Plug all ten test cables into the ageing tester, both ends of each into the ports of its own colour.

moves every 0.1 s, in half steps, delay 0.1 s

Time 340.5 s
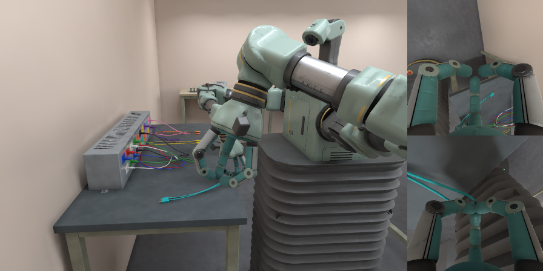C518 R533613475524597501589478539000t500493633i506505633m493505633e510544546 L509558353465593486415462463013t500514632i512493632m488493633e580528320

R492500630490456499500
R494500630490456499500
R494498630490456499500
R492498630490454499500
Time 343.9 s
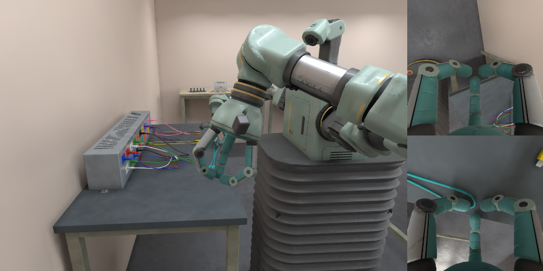C518 R519622585500600500516500599018t500483632i515509633m485508632e585551605 L509558353465593485415462464013t500514632i512493632m488493633e580528320

R502452498t500505497i492496495m507496495
R502454498t500499501i501501502m499500502
R502468498
R502482500
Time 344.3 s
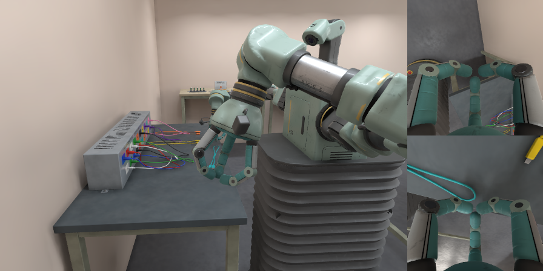C518 R519615585500600500516500599006t500488631i509505630m491506630e586551605 L509558353465593485415462464013t500514632i512493632m488493633e580528320

Rm498501501
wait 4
R502498498
hold
R501498496
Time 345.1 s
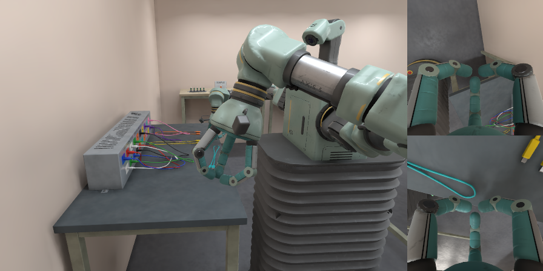C518 R519614585500600500516500599013t500485632i512507633m487507633e586551605 L509558353465593485415462464013t500514632i512493632m488493633e580528320

R502498498
hold
hold
R501478492494500501500
R499460478488500502500
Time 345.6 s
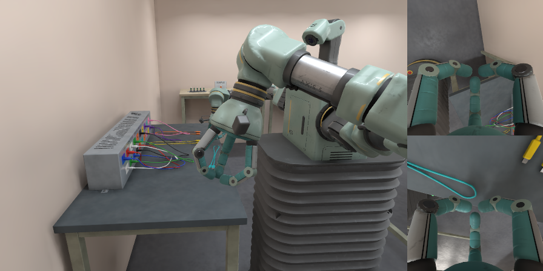C518 R519614585500600500516500599013t500485632i512507633m487507633e586551605 L509558353465593485415462464013t500514632i512493632m488493633e580528320

R497454448482500504500
R492462416478500505500
R491478390474500504500
R489488376472500504500
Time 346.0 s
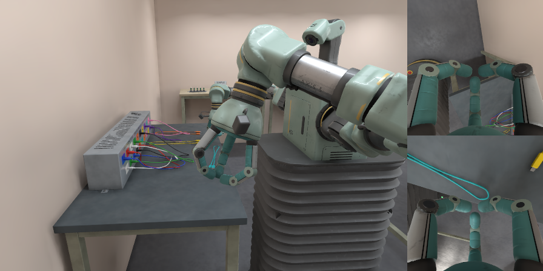C518 R518607575498599490516510598013t500485632i512507633m487507633e586550605 L509558353465593485415462464013t500514632i512493632m488493633e580528320

R490494370472502504500
R490496370472502504500
R490498370472502504500
R490498370471502506500e448482487 Le498502500
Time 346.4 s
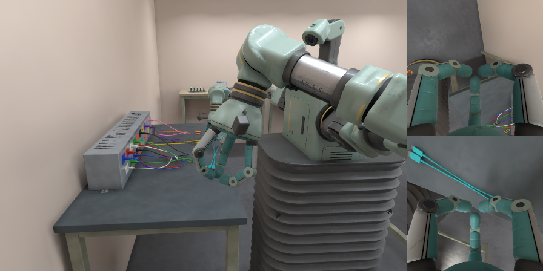C518 R515606553496597475516526595013t500485632i512507633m487507633e579547604 L509558353465593485415462464013t500514632i512493632m488493633e580528320

R490502370471502506500
R489506374471502506500
R491518388471500506500
R493530408473500506500
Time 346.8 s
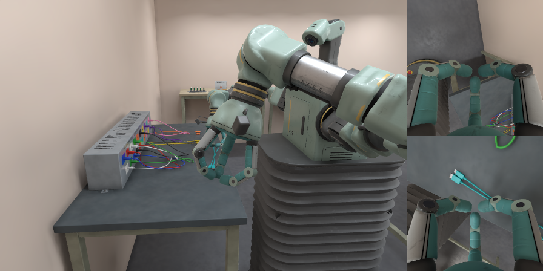C518 R513608528493590457516543589013t500485632i512507633m487507633e567545601 L509558353465593485415462464013t500514632i512493632m488493633e580528320

R498542440477500505500
R500544468482502502500
R501532490
R502516498
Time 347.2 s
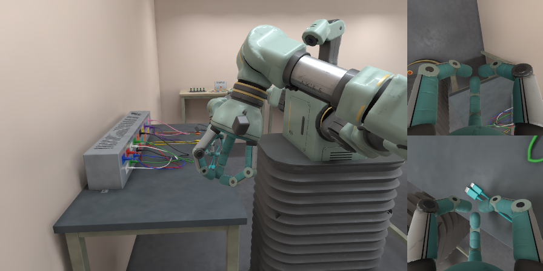C518 R512614520491585448515553583013t500485632i512507633m487507633e564547600 L509558353465593485415462464013t500514632i512493632m488493633e580528320

hold
R502500500500500502500
hold
hold
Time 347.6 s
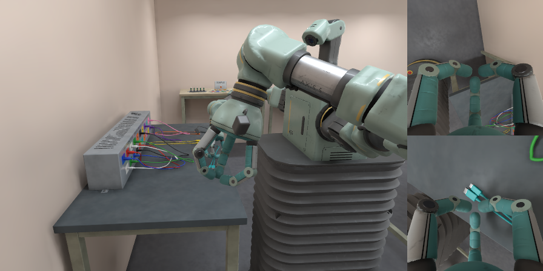C518 R512615519490584447515554583013t500485632i512507633m487507633e564548600 L509558353465593485415462464013t500514632i512493632m488493633e580528320

R500498498506514497500t500496500i504502500m496502500
R499498494511528492500t500488500i511506500m489506500
R499498490515538490500t500482501i516509501m484509501
R498498488516542488500e464482485
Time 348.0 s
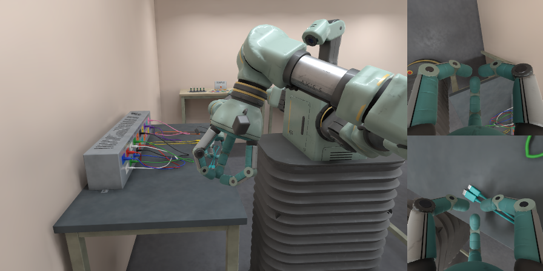C518 R512616519488587451524550583026t500478633i518510633m482510633e563548600 L509558353465593485415462464013t500514632i512493632m488493633e580528320

R498498488516542486500t500492501m492505501
R498498488516542486500
R498500488514542484500
R498502486512542484500
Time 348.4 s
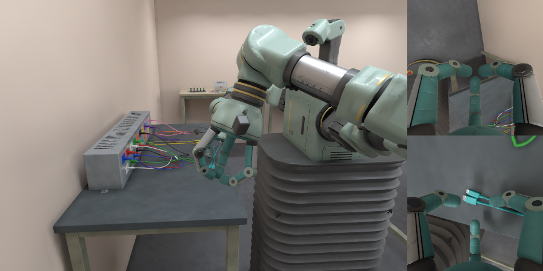C518 R511616517485592463548539578050t500467634i528516634m472516634e557545597 L509558353465593485415462464013t500514632i512493632m488493633e580528320

R498502484512542482500
R498504484510542483500
R496504486509542481500
R496506486507542481500e453488468
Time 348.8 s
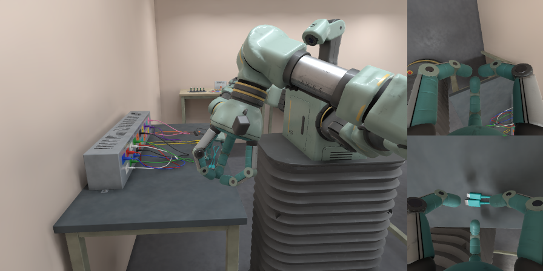C518 R510617515487596474572527564050t500467634i528517634m471516634e547543592 L509558353465593485415462464013t500514632i512493632m488493633e580528320

R496504488507542481500
R497506490505542481500
R499506492505542479500
R499510492503540479500
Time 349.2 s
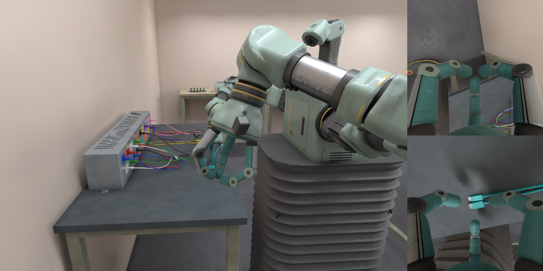C518 R509618513493598480588515544050t500467634i528517634m471516634e540542587 L509558353465593486415462464013t500514632i512493632m488493633e580528320

R499518494502528486500
R499524494
R502524498
R500516500
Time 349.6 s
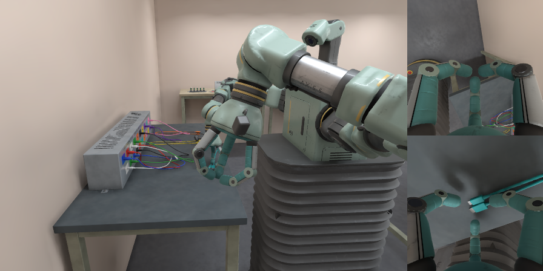C518 R509622512497598482594509533050t500467634i528517634m471516634e537544585 L509558353465593485415462464013t500514632i512493632m488493633e580528320

R492506503
R484502502
R478500503
R474500504
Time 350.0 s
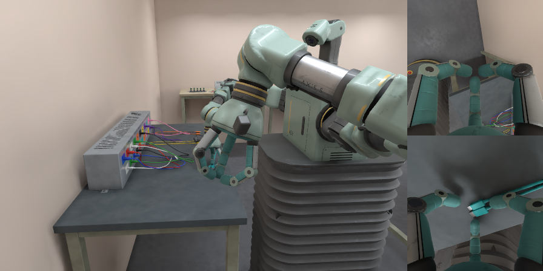C518 R508623512497598482594509533049t500467634i526518633m471516634e537544584 L509558353465593486415462464013t500514632i512493632m488493633e580528320

R475500506i503498502
R477500505i504497502
R482500504
Ri505497502
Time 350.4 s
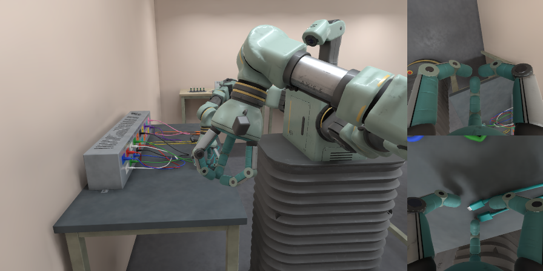C518 R503623513497598482594509533049t500467634i526517633m471516634e536544583 L509558353465593486415462464013t500514632i512493632m488493633e580528320

R498490502i505498502
R504480501498496502500t500504499i499495501m504498499
R506476501497486508500t500512499i491494500m511494499
R506480501498472514500m510494499
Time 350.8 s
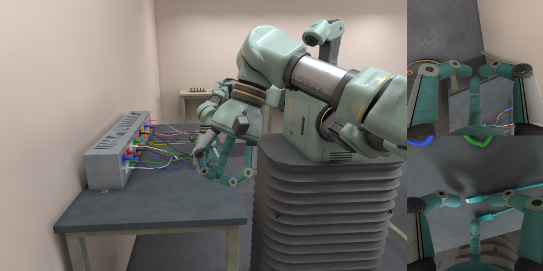C518 R503621513497598482594510534046t500469633i528514634m473516633e536544583 L509558353465593486415462464013t500514632i512493632m488493633e580528320

R504482501497462519500t500509499i490496498m511494499
R505482503497458521500t500505500i494498499m505497500
R503484510495458521500t500504500i495498499m504497500e527492520
R504486514493458519500t500502500i495498500m504498500
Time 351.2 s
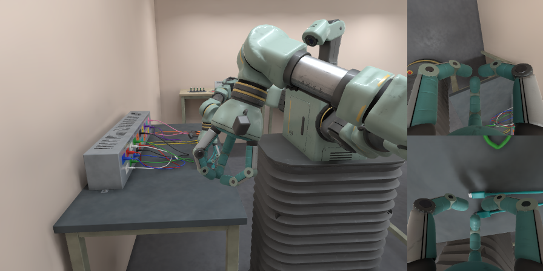C518 R503618513490597478581521555022t500481633i516509633m484509633e540542587 L509558353465593486415462464013t500514632i512493632m488493633e580528320

R502486516493458519500t500503500i496498500
R502488518491460519500t500501500i500499500m501500500
R504490518490460517500t500505497i494496496m507496496
R502494518488460518500t500502500i499499500m501499500
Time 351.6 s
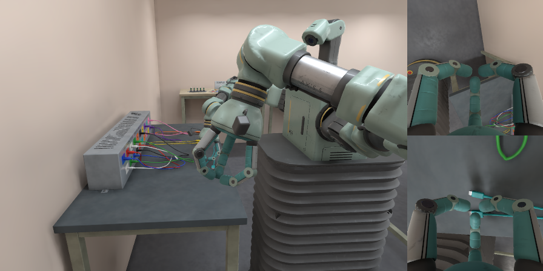C518 R503616516485594470562533571015t500484632i513507632m487508632e547543592 L509558353465593486415462464013t500514632i512493632m488493633e580528320

R502494516488458516500t500505497i493496496m507496496
R502496516486458516500t500500502i502501502m498501502
R502494514484458516500t500500501
R502496514484458514500
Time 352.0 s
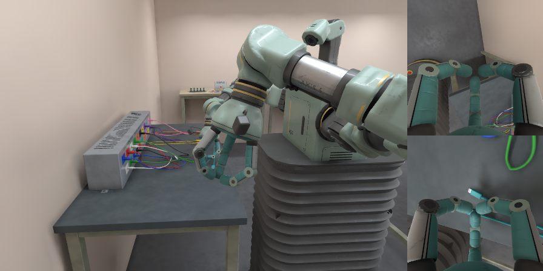C518 R504616518485590459540543581009t500486632i511506632m490506632e554545596 L509558353465593486415462464013t500514632i512493632m488493633e580528320

R502496512484458514500
R500496512484460512500
R501496506487472510500
R501496504
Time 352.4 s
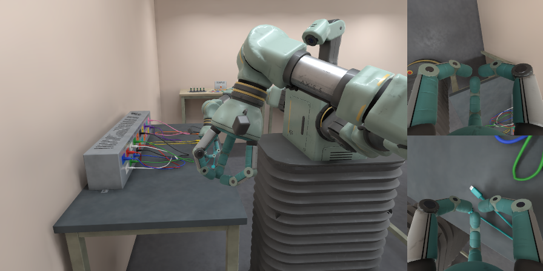C518 R504615520489585449519552583012t500486632i513507633m488507633e558547598 L509558353465593485415462464013t500514632i512493632m488493633e580528320

hold
hold
R502498500
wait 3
R504500501
hold
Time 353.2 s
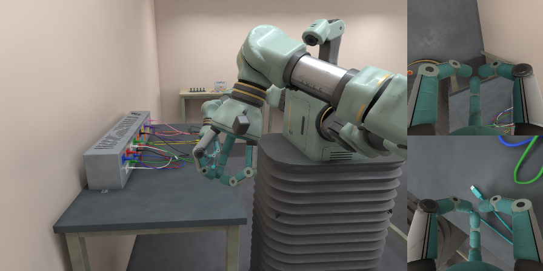C518 R504615520490584447515554583012t500486632i513507633m488507633e559547598 L509558353465593485415462464013t500514632i512493632m488493633e580528320

hold
R502498500
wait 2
R495508493504506497500
R490520487508514497500
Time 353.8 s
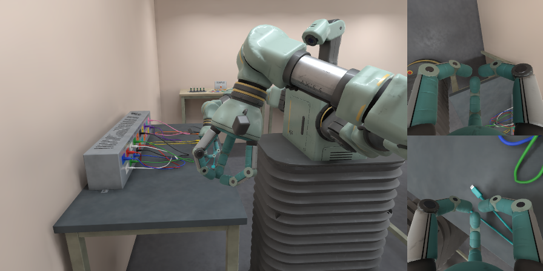C518 R504615520490584447515554583012t500486632i513507633m488507633e559547598 L509558353465593485415462464013t500514632i512493632m488493633e580528320

R488532484510520497500
R490536487508520499500e470500484
R495532493
R500526498t500504500i496498500m504498500
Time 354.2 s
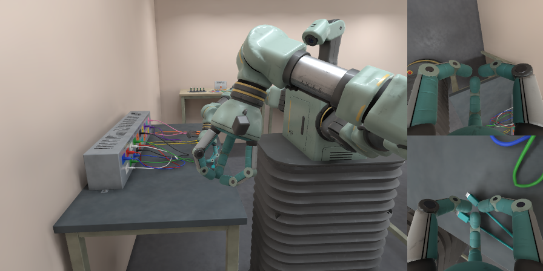C518 R501621517486587452525550583012t500486632i513507633m488507633e555548596 L509558353465593485415462464013t500514632i512493632m488493633e580528320

R502518500t500505500m504497500
R502512502t500505500i495498500m505497500
R503506504t500505500i496498500m504498500
Rt500505500i500501500m501501500
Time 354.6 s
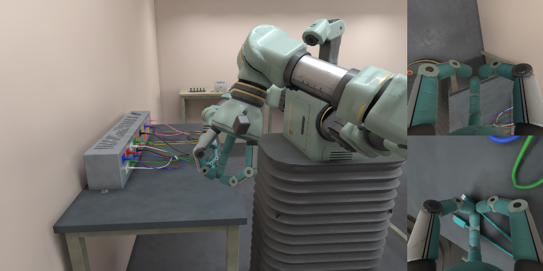C518 R501624517485587453526550583004t500491633i509504633m491504633e553548595 L509558353465593485415462464013t500514632i512493632m488493633e580528320

R503508504
Rt500503497i494498496m506498496
Rt500510492i485492488m515492487
Rt500516487i477487479m523487478
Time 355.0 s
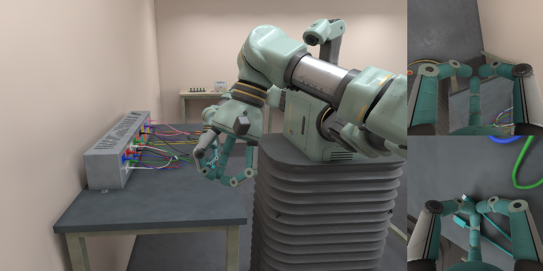C518 R501624517485587453526550583002t500492632i509505633m491504633e553548596 L509558353465593486415462463013t500514632i512493632m488493633e580528320

Rt500516487i477488477m523488477
R502504502
R502502502t500516487
R502498502
R502496502
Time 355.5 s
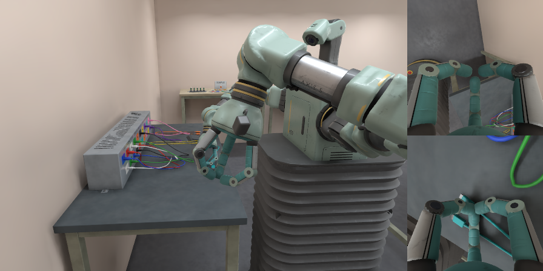C518 R501624518485587453526549583000t500494631i507502631m493502631e553548596 L509558353465593486415462464013t500514632i512493632m488493633e580528320

hold
R502494500t500516486i477488477m524488476
R502492500
R502490500
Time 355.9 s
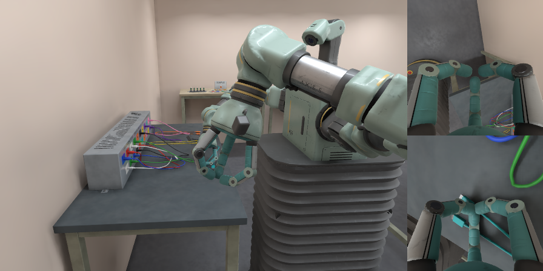C518 R501624518485587453526549583000t500494631i507503631m493502631e554548596 L509558353465593485415462464013t500514632i512493632m488493633e580528320

R502488500
R502482500t500517486
R502474500
R502466500
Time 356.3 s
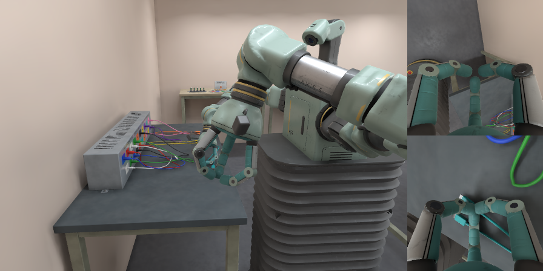C518 R501622518485587453526549583000t500494631i507503632m493502632e554548596 L509558353465593485415462464013t500514632i512493632m488493633e580528320

R502464500i477488476
R502470500
hold
hold
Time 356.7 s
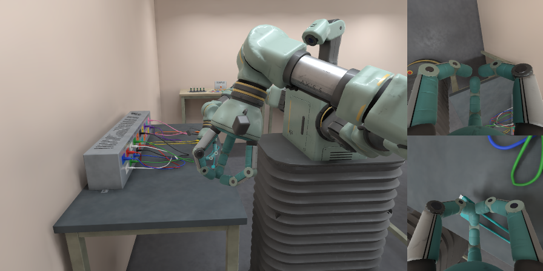C518 R501617518485587453526550583000t500494631i507503632m493502632e555546596 L509558353465593485415462464013t500514632i512493632m488493633e580528320

hold
R504494501
R504490501
R504488501
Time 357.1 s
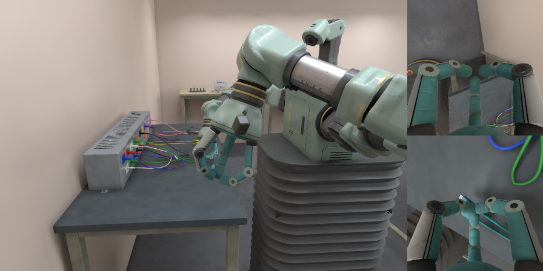C518 R502616518485587453526550583000t500494631i507503632m493502632e556546597 L509558353465593485415462464013t500514632i512493632m488493633e580528320

hold
hold
hold
R497478506500510500500
R492454515500520500500
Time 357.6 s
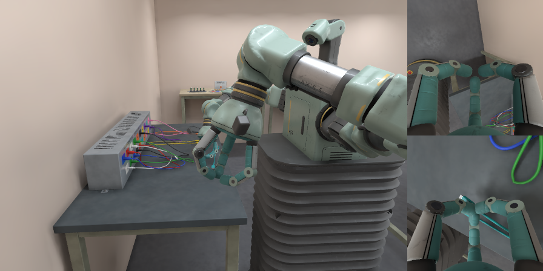C518 R502615518485587453526550583000t500494631i507503632m493502632e556546597 L509558353465593485415462464013t500514632i512493632m488493633e580528320

R482424529498530500500
R472408542498538500500
R456408559498542500500
R442418575498544502500
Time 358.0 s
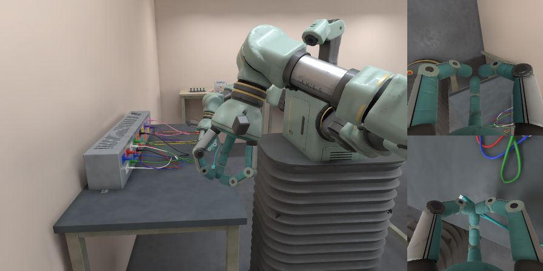C518 R498603523477586456541550576000t500494631i507503632m493502632e562543599 L509558353465593485415462464013t500514632i512493632m488493633e580528320

R429436587498544502500
R422454596498544502500
R417472600498544502500
R417486602498544502500e494492497
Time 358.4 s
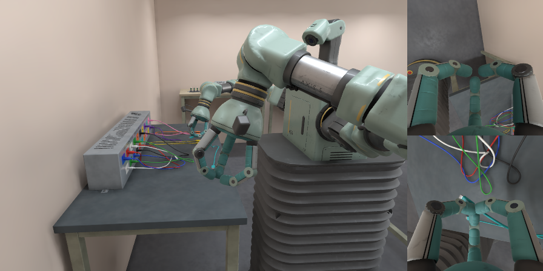C518 R487593536466586461556551565000t500494631i507503632m493502632e564542600 L509558353465593485415462464013t500514632i512493632m488493633e580528320

R417496602498544502500
R415498603498544502500
R415502601499544504500
R413506599501544504500
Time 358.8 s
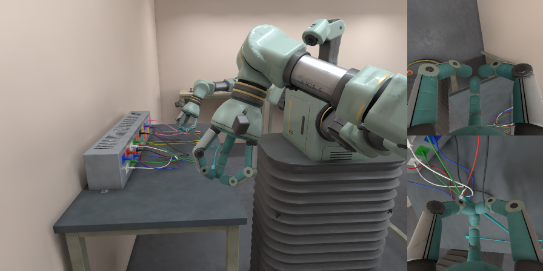C518 R470592556456585471572553545000t500494631i507503632m493502632e561541599 L509558353465593485415462464013t500514632i512493632m488493633e580528320

R410512593501544504500
R405520586501544504500
R403538570501544504500
R401554554501544504500
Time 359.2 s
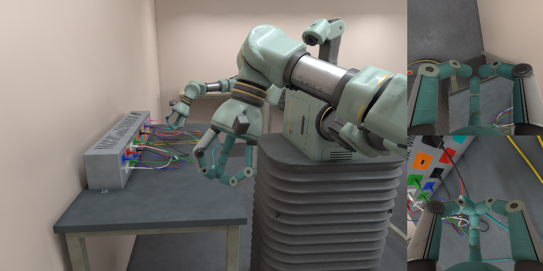C518 R454595573448584483580554525000t500494631i507503632m493502632e552541595 L509558353465593485415462464013t500514632i512493632m488493633e580528320

R407568527501546504500e412520446
R414574506501544504500e413520439
R426568492500532502500e421524438
R436552489500518502500
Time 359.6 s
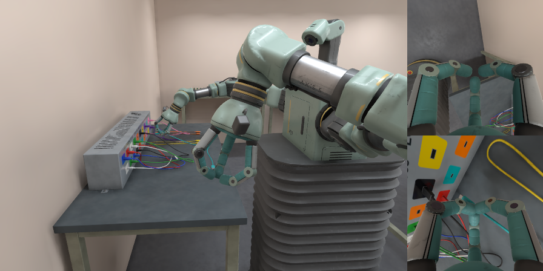C518 R438607578445583497583555503000t500495631i507503632m493502632e538545585 L509558353465593485415462464013t500514632i512493632m488493633e580528320

R450532491
R463514493
R479502497
R492498499
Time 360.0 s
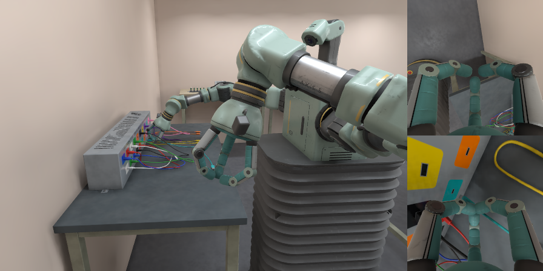C518 R429612577444583500583556499000t500495631i507503632m493502632e532548580 L509558353465593485415462464013t500514632i512493632m488493633e580528320

hold
hold
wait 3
R502496498
hold
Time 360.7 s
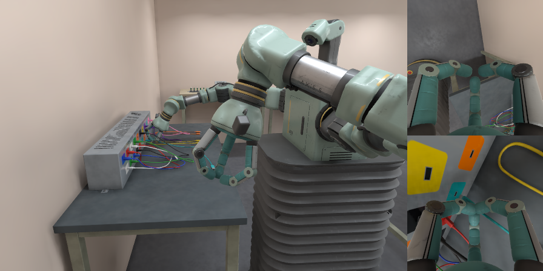C518 R428613577444583500583556499000t500495631i507503632m493502632e530548578 L509558353465593485415462464013t500514632i512493632m488493633e580528320

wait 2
R500496500
R498496498
R496496499
R494496499
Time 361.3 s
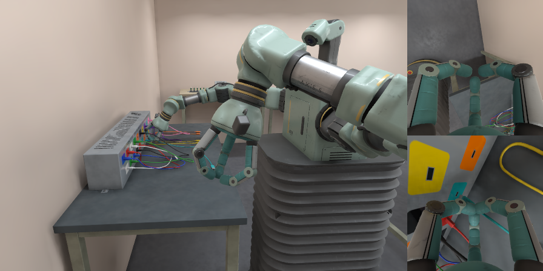C518 R427612577444583500583556499000t500495631i507503632m493502632e530548578 L509558353465593485415462464013t500514632i512493632m488493633e580528320

R494496499
R494498497
R493500495
R495502495
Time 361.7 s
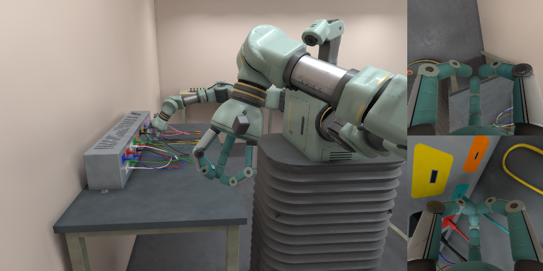C518 R426612576444583500583556499000t500495631i507503632m493502632e528549576 L509558353465593485415462464013t500514632i512493632m488493633e580528320

R497504494
R499506494
R497504496
R495500497
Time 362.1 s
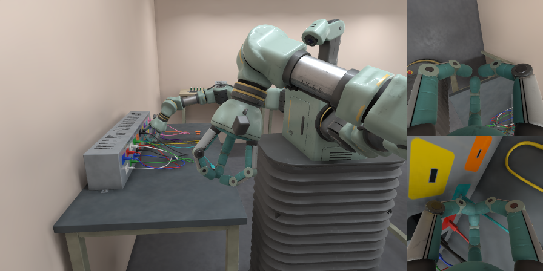C518 R425614576444583500583556499000t500495631i507503632m493503632e527550575 L509558353465593485415462464013t500514632i512493632m488493633e580528320

R494494499
R492492497
R490488497
R488488498
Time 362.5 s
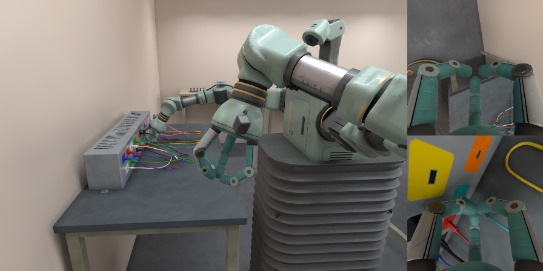C518 R425613576445583500583555499000t500495631i507504632m493503632e526550574 L509558353465593485415462464013t500514632i512493632m488493633e580528320

R486488498
R483490496i476486476
Rm525486475
R483494496
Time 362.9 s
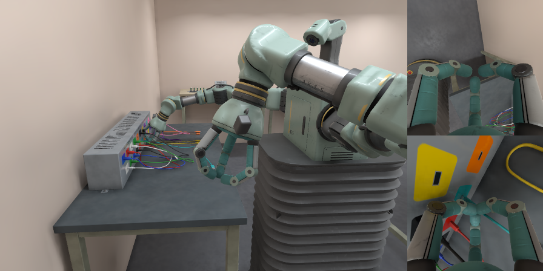C518 R425613576445583500583555499000t500496631i507505632m493504632e526550573 L510558353465593486415462464013t500514632i512493632m488493633e580528320

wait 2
Rt500515485
R485496496
R492496497
R499496496
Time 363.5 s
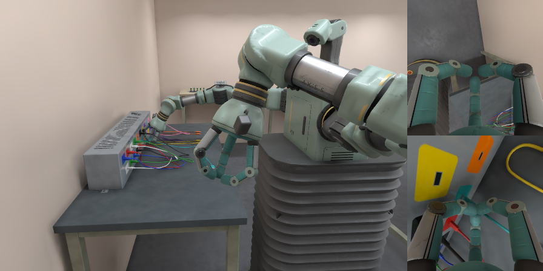C518 R424613576445583500583555499000t500497631i507505632m493505632e526550573 L510558353465593486415462464013t500514632i512493632m488493633e580528320

R506494497
R510494499
R518494501t500516485
R525494505i476486475
